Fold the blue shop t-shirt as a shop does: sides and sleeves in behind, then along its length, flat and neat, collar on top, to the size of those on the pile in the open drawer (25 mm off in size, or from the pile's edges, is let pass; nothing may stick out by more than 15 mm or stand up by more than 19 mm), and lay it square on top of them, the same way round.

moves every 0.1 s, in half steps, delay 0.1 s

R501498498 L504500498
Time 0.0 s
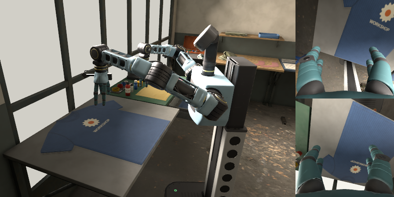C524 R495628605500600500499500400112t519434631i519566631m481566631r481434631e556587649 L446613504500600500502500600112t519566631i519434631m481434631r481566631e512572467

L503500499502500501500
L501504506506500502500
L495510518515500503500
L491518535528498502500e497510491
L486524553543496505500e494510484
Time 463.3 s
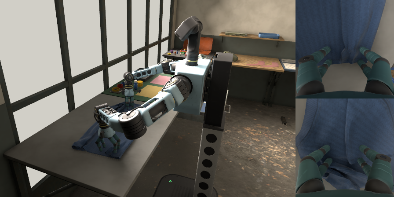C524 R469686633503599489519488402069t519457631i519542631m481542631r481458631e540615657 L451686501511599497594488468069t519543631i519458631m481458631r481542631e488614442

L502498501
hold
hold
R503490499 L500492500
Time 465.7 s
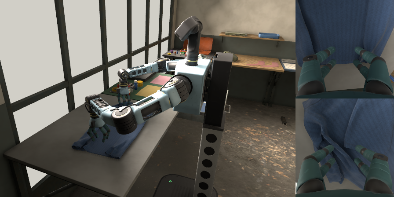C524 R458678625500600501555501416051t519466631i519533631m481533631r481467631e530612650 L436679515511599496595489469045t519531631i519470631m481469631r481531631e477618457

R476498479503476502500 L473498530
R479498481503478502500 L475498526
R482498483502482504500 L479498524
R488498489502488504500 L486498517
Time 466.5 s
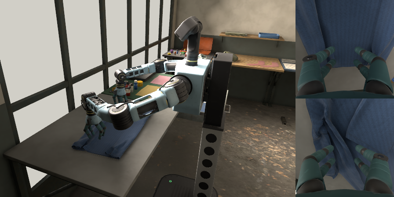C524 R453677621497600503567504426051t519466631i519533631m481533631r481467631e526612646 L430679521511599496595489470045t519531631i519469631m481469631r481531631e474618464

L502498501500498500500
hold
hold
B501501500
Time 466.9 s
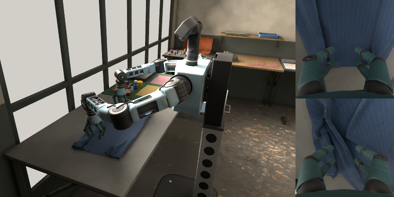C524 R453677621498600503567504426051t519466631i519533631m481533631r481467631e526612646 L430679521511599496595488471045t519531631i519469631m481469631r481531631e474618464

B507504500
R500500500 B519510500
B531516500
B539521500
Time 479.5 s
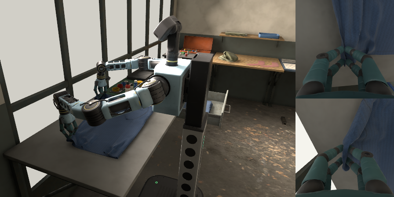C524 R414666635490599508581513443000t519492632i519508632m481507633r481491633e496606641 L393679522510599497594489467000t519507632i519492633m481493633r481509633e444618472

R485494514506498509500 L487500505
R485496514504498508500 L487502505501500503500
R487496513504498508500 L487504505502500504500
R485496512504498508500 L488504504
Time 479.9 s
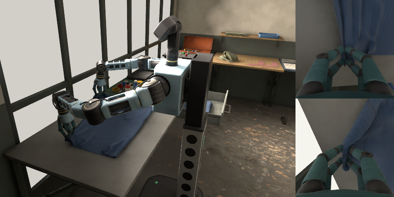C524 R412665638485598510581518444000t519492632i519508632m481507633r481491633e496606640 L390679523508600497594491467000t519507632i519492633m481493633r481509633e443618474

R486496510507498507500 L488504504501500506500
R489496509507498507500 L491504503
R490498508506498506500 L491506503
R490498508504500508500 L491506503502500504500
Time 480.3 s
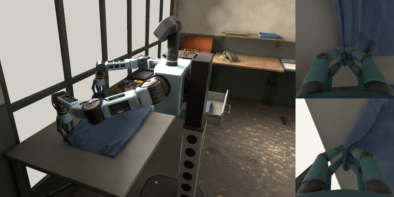C524 R409665639481597513581523445000t519492632i519508632m481506633r481491633e496605640 L388680523507600497594493467000t519507632i519492633m481493633r481509633e443618475

R491498506 L492504502
R494498506504500505500 L494504501
hold
R499498502 L500500500
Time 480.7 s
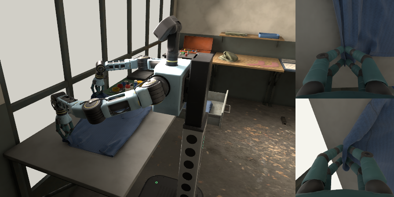C524 R407665640479597515580526446000t519492632i519508632m481506633r481491633e496606640 L386681524505600498594494467000t519507632i519492633m481493633r481509633e443618476

hold
hold
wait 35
L503498499500500507500
L503498499504500512500e504496476
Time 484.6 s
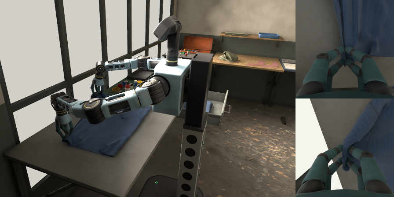C524 R407665640479597515580526446000t519492632i519508632m481506633r481491633e495606640 L386681524505600498594495467000t519507632i519492633m481493633r481509633e443618476

L504500498507500519500
L504500498509500523500
L504502498509500526500
L504502498510500528500
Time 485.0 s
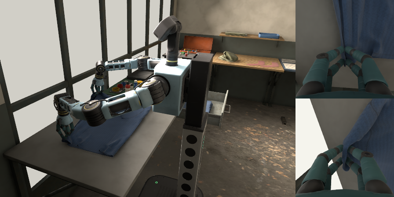C524 R407665640479597515580526446000t519492632i519508632m481506633r481491633e495605640 L386682524493600502594507467000t519507632i519492633m481493633r481509633e445618469

L506502499510500528500
L504504501510502528500
L503506499509502526500
L501508498509500523500
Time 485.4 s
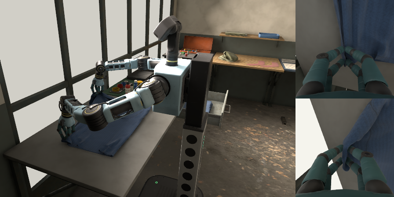C524 R407665640479597515580526446000t519492632i519508632m481506633r481491633e495606640 L386682524478597507592523468000t519507632i519492633m481493633r481508633e447619462

L500508500509500523500
L500510500508500520500
L501512503507500519500
L500512500506500516500
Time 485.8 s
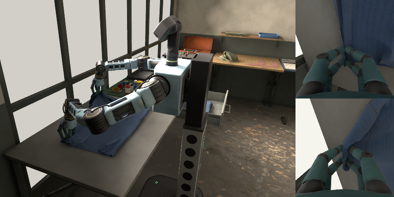C524 R407665640479597515580526446000t519492632i519508632m481506633r481491633e495606640 L385684524467594511589535469000t519507632i519492633m481493633r481508633e450620458

L500512500504500512500
L499510502503500509500t500469479m500544462r500457464
L497506501502500504500t500476485i500535474m500535473r500465475
L497500501500500500500t500491495i500516491m500515490r500484491
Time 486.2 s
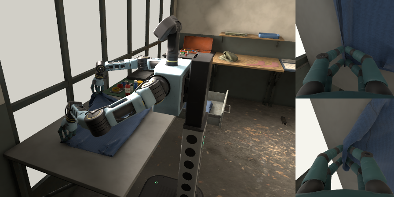C524 R407665640479597515580526446000t519492632i519508632m481506633r481491633e495606640 L385686524462592513587540470000t519507632i519492633m481493633r481508633e451622456

L497496501498500496500t500507499i500495498m500494497r500505498
L497494501497500493500t500504499i500497498m500497498r500503498
L496494502497500493500t500512500i500488499m500488499r500512499
L496492502497500493500t500507500i500492500m500492500r500508500
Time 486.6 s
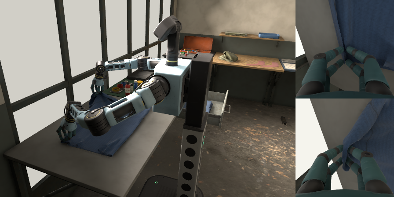C524 R407665640479597515580526446000t519492632i519508632m481506633r481491633e495606640 L384686524465593512588537469010t519514631i519487631m481488631r481512630e450621458

L496492502497500493500t500508500i500491500m500491500r500510500
L496494502498500492500t500505500i500494500m500494500
L496494502498500492500t500506500i500494500m500493500r500507500
L498496503498500492500t500506500i500494500m500493500r500506500
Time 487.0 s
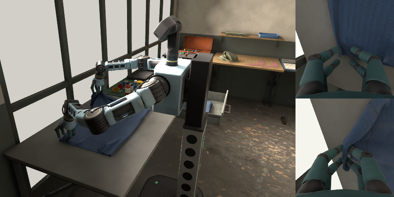C524 R407665640479597515580526446000t519492632i519508632m481506633r481491633e495605640 L383685525469594511589533469028t519522631i519478631m481478631r481522631e449621460

L497496501497500493500t500505500i500494500m500494500r500506500
L497496501497500493500t500506500i500493500m500494500r500506500
L497494501497500493500m500495500r500505500
L496494502496500492500t500505500i500494500m500494500r500506500
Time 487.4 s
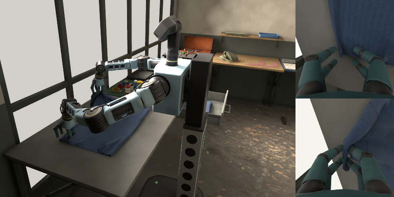C524 R407665640479597515580526446000t519492632i519508632m481506633r481491633e495605640 L382684525473596510590529469042t519529631i519471631m481471631r481529631e448621462

L496494502497500493500m500496500
L496496502497500493500
hold
hold
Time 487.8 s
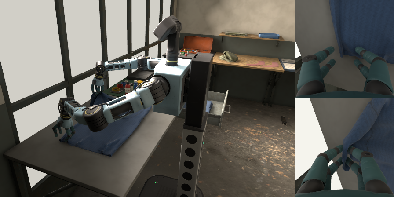C524 R407665640479597515580526446000t519492632i519508632m481506633r481491633e495605640 L382684525476597508591525468049t519532631i519467631m481468631r481533631e447620465

hold
L503498499
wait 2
L508496498
L513494499501500503500
L518492498501500506500
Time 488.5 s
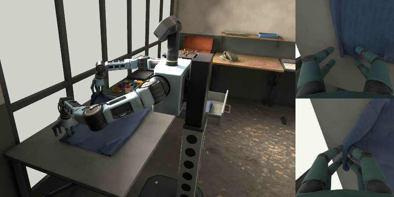C524 R407665640479597515580526446000t519492632i519508632m481506633r481491633e495605640 L382684525476597508591525468049t519532631i519467631m481467631r481533631e447620464

L522492500503500507500
L524492500503500507500
L526492498503500507500
L527492499503500507500
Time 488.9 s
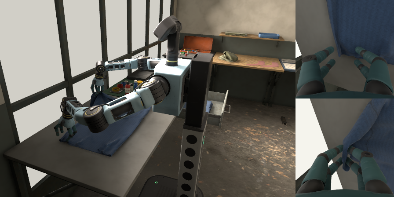C524 R407665640479597515580526446000t519492632i519508632m481506633r481491633e495605640 L385683525473596509591528468049t519532631i519467631m481467631r481533631e448620460

L528494497503500507500
L532494500503500507500
L534496496503500507500e510494475
L536496497503500507500
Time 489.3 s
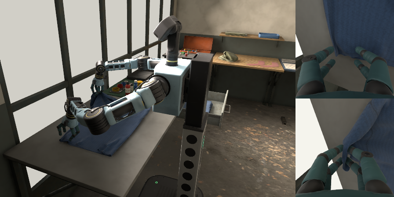C524 R407665640479597515580526446000t519492632i519508632m481506633r481491633e495606640 L389682525469595510589532469049t519532631i519467631m481467631r481533631e450620456

L537496496503500507500
L539498495503500507500
L543500493503500507500
L547502491503500507500
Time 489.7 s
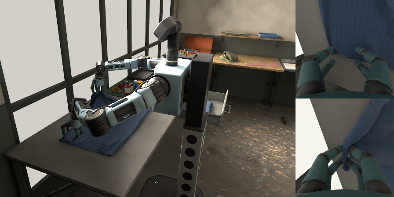C524 R407665640479597515580526446000t519492632i519508632m481506633r481491633e495606640 L395682524466593512588536469049t519532631i519467631m481467631r481533631e452619451

L549504492503500507500
L544506491
L538506494
L526512498501500503500
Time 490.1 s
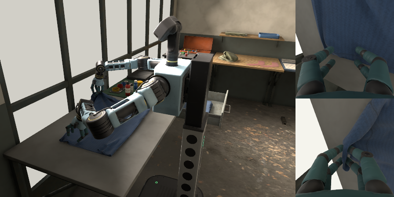C524 R407665640479597515580526446000t519492632i519508632m481506633r481491633e495606640 L401682523462592513587540470049t519532631i519467631m481467631r481533631e455619447

L512518501
L499520504
L490518508
L479512510
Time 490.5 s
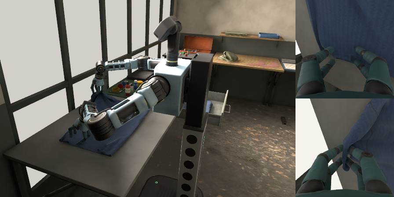C524 R407665640479597515580526446000t519492632i519508632m481506633r481491633e495606639 L403685523461591513586541470049t519532631i519467631m481467631r481533631e456620447

L469506513
L462500518
L458500520500500500500
L455498520
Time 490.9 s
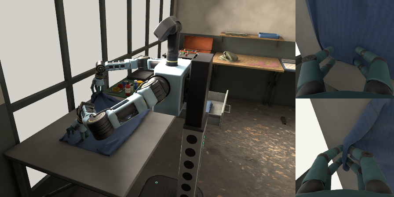C524 R407665640479597515580526446000t519492632i519508632m481506633r481491633e495606640 L398686525462591513586541470049t519533631i519467631m481467631r481533631e453622451

L453498519499500497500
L453498519499498497500
L453500519498496496500e476496546
L455500520498496496500e478498548
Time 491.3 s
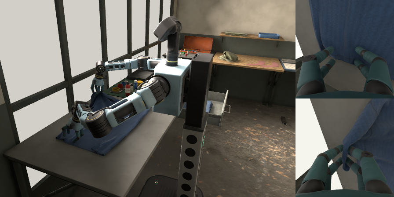C524 R407665640479597515580526446000t519492632i519508632m481506633r481491633e495606640 L391687528463592513587539470049t519533631i519467631m481467631r481533631e450622458

L457498517498496496500
L463498516499496494500
L467500514497494493500
L471500511497492491500
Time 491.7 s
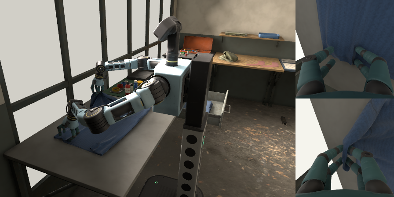C524 R407665640479597515580526446000t519492632i519508632m481506633r481491633e495606640 L384687531466593511589536472049t519533631i519467631m481467631r481533631e447622465

L473502511495492487500
L477502509495490482500
L480504508496490481500
L483502508496490481500
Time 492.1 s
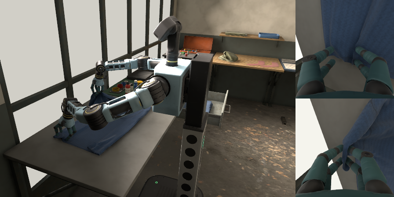C524 R407665640479597515580526446000t519492632i519508632m481506633r481491633e495606640 L379687532473596507593528475050t519533631i519467631m481467631r481533631e445622473

L485502504496492481500
L488502504495492482500t499501501
L491502503495494482500
L491502503495494482500
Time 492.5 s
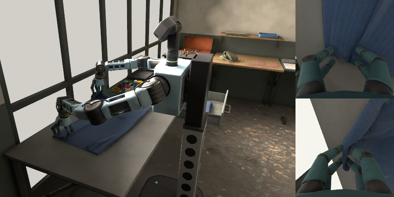C524 R407665640479597515580526446000t519492632i519508632m481506633r481491633e495606640 L377688533484599504596517479051t518534631i519467631m481467631r481533631e443621483

L493504503495494482500
L493502503495494482500t500499500
L497502501497496483500
L500500500497496486500
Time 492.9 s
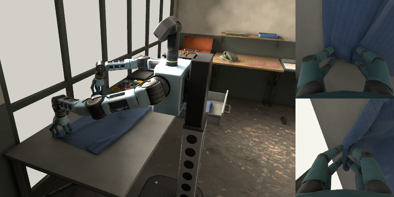C524 R407665640479597515580526446000t519492632i519508632m481506633r481491633e496606640 L375689534494600501598506482051t518534632i519467631m481467631r481533631e443619495

L503500499t501498499e512474593
L507500497499498494500e512480571
L507498497
hold
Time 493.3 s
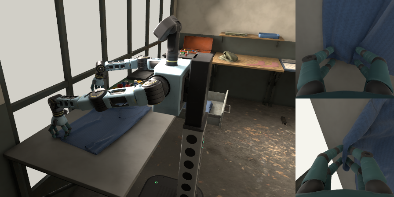C524 R407665640479597515580526446000t519492632i519508632m481506633r481491633e496605640 L375689534500600500599500483049t519533631i519467631m481467631r481533631e445616506

Lt500501500
hold
hold
hold
hold
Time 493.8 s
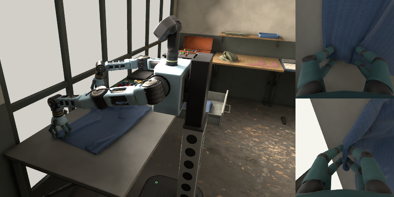C524 R407665640479597515580526446000t519492632i519508632m481506633r481491633e496605640 L375689534500600500599500484050t519533631i519467631m481467631r481533631e445615507

L508498496
L509498497498500499500t500502500i500497500m500497500r500502500
Le501506488
L509498497498502499500t500504500i500495500m500495500r500505500
L511498495500504500500
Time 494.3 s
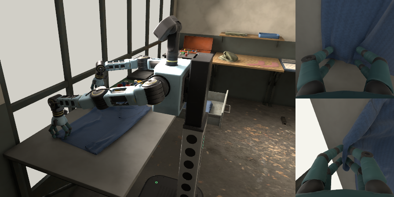C524 R407665640479597515580526446000t519492632i519508632m481506633r481491633e496606640 L375690534500600499599500483055t519535631i519464631m481465631r481535631e445616506

L512498493500506500500t500505500i500495500m500495500r500505500
L514498493500506500500
L514500493500506500500t500505500i500495500m500495500r500505500
L514498493500506500500
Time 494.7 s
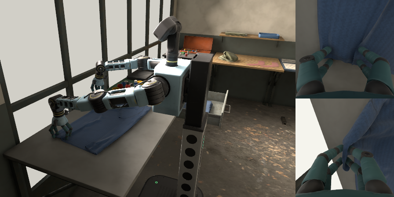C524 R407665640479597515580526446000t519492632i519508632m481506633r481491633e496606640 L376690533500600499598500480065t519541631i519460631m481460631r481540631e444618500

L513498495500506500500t500505500i500495500m500495500r500505500
L512498493500508500500
L512498493t500504500i500495500m500495500r500505500
L512498493500506500500
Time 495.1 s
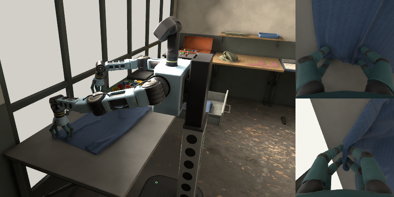C524 R407665640479597515580526446000t519492632i519508632m481506633r481491633e496606640 L378690533500600499597500477075t519546631i519455631m481455631r481545631e443619495

L512498493500506500500t500504500i500495500m500495500r500505500
L512498493500506500500
L512498493500508500500t500505500i500495500m500495500r500505500
L511498495
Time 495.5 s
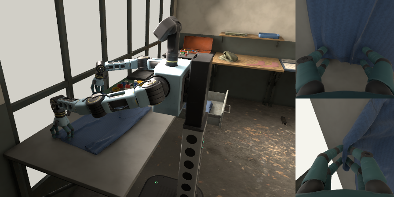C524 R407665640479597515580526446000t519492632i519508632m481506633r481491633e496606640 L379690532500600499596500473084t519550631i519450631m481450631r481550631e443620492

L511498495503506499500t500505500i500495500m500495500r500505500
L511498495503506499500
L510498492500506500500t500504500i500495500m500495500r500505500
L510498492500506500500t500503500i500497500
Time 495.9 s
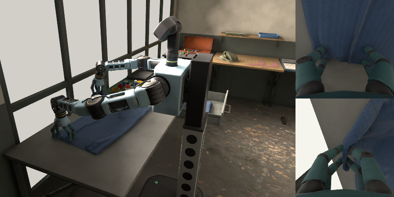C524 R407665640479597515580526446000t519492632i519508632m481506633r481491633e496606640 L380690531500600500595500470094t519555631i519445631m481445631r481554631e443620489

L510498492500506500500
L512498493500506500500
L512498493
L514498493
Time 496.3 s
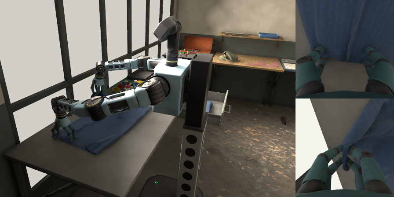C524 R407665640479597515580526446000t519492632i519508632m481506633r481491633e496606640 L381689530500600499594500467098t519557631i519443631m481443631r481557631e443621487

L516498491
L518498491500502500500
L519498489
L521498487
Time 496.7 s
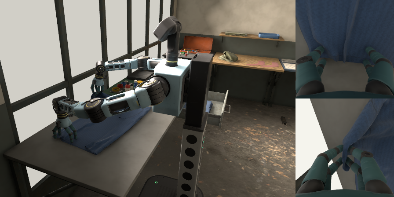C524 R407665640479597515580526446000t519492632i519508632m481506633r481491633e496606640 L383689529500600499594500466098t519557631i519443631m481443631r481557631e443621483

L522500488500502500500
L522500488
L522498488
L522498488501502498500
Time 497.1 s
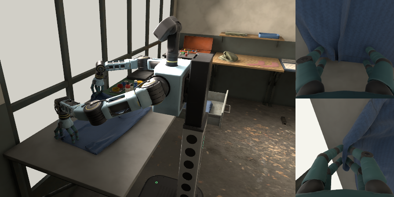C524 R407665640479597515580526446000t519492632i519508632m481506633r481491633e496606640 L386690527500600499594500465098t519557631i519443631m481443631r481557631e444622478

L522498488
L519500489
L518500491500502500500
L516498491
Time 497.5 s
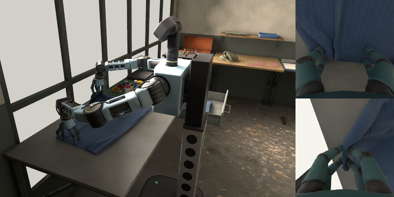C524 R407665640479597515580526446000t519492632i519508632m481506633r481491633e495606640 L389690526500600500594500465098t519557631i519443631m481443631r481557631e445622474

L514498493
hold
hold
hold
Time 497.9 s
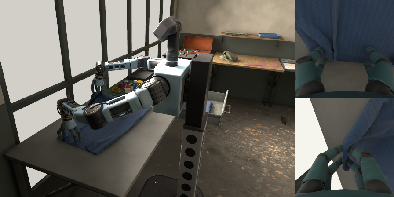C524 R407665640479597515580526446000t519492632i519508632m481506633r481491633e495606640 L391690525500600500593500464098t519557631i519443631m481443631r481557631e445623472

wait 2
L500490500500502500500
L500482500
L499474502
L499470502500502500500
L501470503
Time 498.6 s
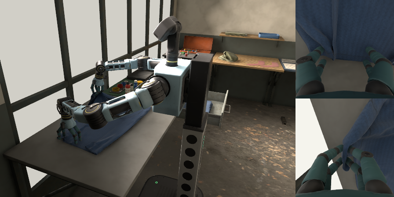C524 R407665640479597515580526446000t519492632i519508632m481506633r481491633e495606640 L390687525500600500593500463098t519557631i519443631m481443631r481557631e445622472

L502472501500502500500
L507476500500504500500
L511480498
L521484495501504498500e503492485
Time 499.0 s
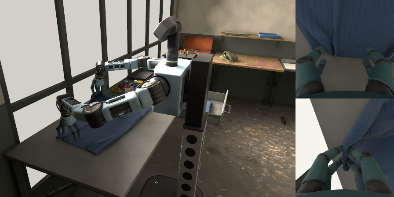C524 R407665640479597515580526446000t519492632i519508632m481506633r481491633e495606640 L391683525500600500592500462098t519557631i519443631m481443631r481557631e445620471

L533486491501506498500e504492476
L547488488e509494465
L556490485498508499500e512498460
L562492484499508497500e514498458
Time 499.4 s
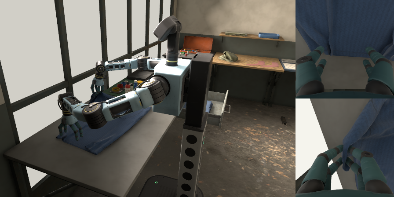C524 R407665640479597515580526446000t519492632i519508632m481506633r481491633e495605640 L395681524500600500591500459098t519557631i519443631m481443631r481557631e446619465

L564494483499508497500
L564496483499508497500
L562498484499508497500
L560502483498508496500
